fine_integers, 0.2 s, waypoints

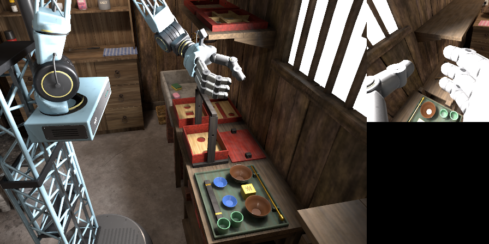R 625 -111 598, 64 -71 -29, -77 -60 -22, 44, tips 0 -35 176, 30 33 178, 0 33 178, -30 33 178. Base. Camera 449 -827 937, 4 83 -56, 100 -5 -1
62490,-11139,59797,19603,-11584,16072,4436,0,-3494,17563,3034,3273,17790,0,3273,17790,-3034,3273,17790,0,0,0

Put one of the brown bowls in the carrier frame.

62758,-11157,59100,19658,-12061,16056,4463,0,-3561,17519,3034,3283,17784,0,3283,17784,-3034,3283,17784,-2,0,6
